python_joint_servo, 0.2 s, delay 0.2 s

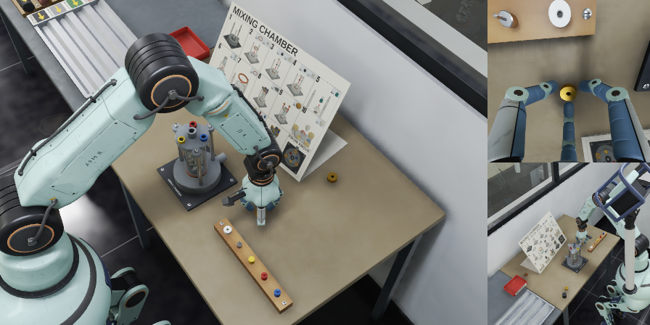R joints 11 37 107 5 26 -70, 439 -91 22, 0 0 -100, 56 83 0, 38, tips 0 -27 146, 23 13 147, -24 14 147. Torso joints 219. Base. Camera -9 -684 1235, 33 49 -81, 82 -57 -1
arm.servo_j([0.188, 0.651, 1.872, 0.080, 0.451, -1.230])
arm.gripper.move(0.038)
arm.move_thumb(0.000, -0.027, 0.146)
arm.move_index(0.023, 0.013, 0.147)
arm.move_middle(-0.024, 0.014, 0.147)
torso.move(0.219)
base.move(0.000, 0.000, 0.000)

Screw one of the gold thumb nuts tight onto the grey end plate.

arm.servo_j([0.188, 0.660, 1.871, 0.081, 0.442, -1.231])
arm.gripper.move(0.020)
arm.move_thumb(0.000, -0.018, 0.146)
arm.move_index(0.015, 0.008, 0.146)
arm.move_middle(-0.015, 0.009, 0.146)
